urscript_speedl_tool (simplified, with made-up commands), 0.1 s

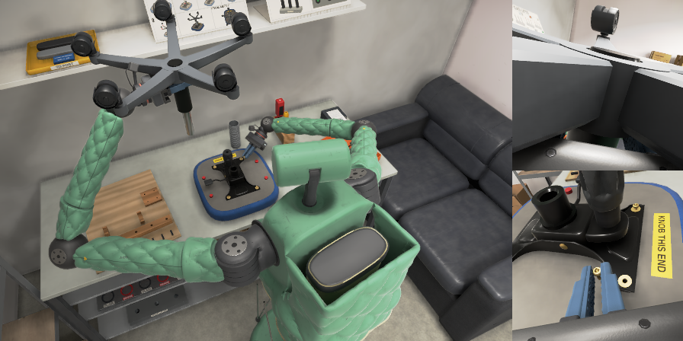R -91 1361 1353, -61 53 -59, -70 0 71, 9. L -237 617 958, 87 -7 49, 49 0 -87, 49. Base. Camera 2251, -2 74 67, 100 3 0

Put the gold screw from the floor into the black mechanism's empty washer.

right: speedl(in_tool([-0.019, 0.068, 0.005, 0.00, 0.00, 0.00]), a=5)
right: rq_move(239)
left: speedl(in_tool([0.000, 0.000, 0.000, 0.00, 0.00, 0.00]), a=5)
left: rq_move(163)
set_base([0.000, 0.000, 0.00])
